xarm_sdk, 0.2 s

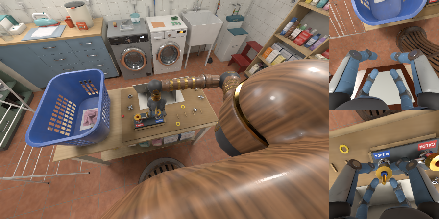R 500 -188 912, 0 -1 -100, 95 31 0, 53, tips 0 -36 178, 37 1 178, 1 37 179, -36 0 179. L 386 479 1306, 0 0 -100, 34 -94 0, 60, tips 0 40 178, 40 0 178, 0 -40 179, -40 0 178. Base. Head -28 58. Camera 95 -31 1650, 46 -25 -85, -47 -88 0
right.set_servo_cartesian([500.2, -188.2, 911.9, -179.9, 0.3, 108.1])
right.set_gripper_position(232)
right.move_thumb(0.0, -36.4, 178.3)
right.move_index(37.0, 0.7, 178.5)
right.move_middle(0.5, 36.5, 178.6)
right.move_ring(-36.5, 0.1, 178.6)
left.set_servo_cartesian([385.5, 479.3, 1306.4, 179.8, 0.1, 19.8])
left.set_gripper_position(260)
left.move_thumb(0.0, 39.9, 178.5)
left.move_index(39.7, 0.0, 178.4)
left.move_middle(0.0, -39.5, 178.6)
left.move_ring(-39.7, 0.0, 178.4)
base.move(0.0, 0.0, 0.0)
head.move(-28.0, 58.2)

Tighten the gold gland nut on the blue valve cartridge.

right.set_servo_cartesian([499.6, -188.1, 912.1, -180.2, -0.1, 129.1])
right.set_gripper_position(236)
right.move_thumb(0.0, -36.5, 178.2)
right.move_index(36.3, 1.0, 178.5)
right.move_middle(0.5, 36.7, 178.8)
right.move_ring(-36.8, 0.1, 179.1)
left.set_servo_cartesian([385.6, 479.3, 1306.3, 179.8, 0.1, 19.8])
left.set_gripper_position(261)
left.move_thumb(0.0, 40.1, 178.5)
left.move_index(40.1, 0.0, 178.5)
left.move_middle(0.0, -40.1, 178.4)
left.move_ring(-40.1, 0.0, 178.5)
base.move(-0.1, -0.1, 0.0)
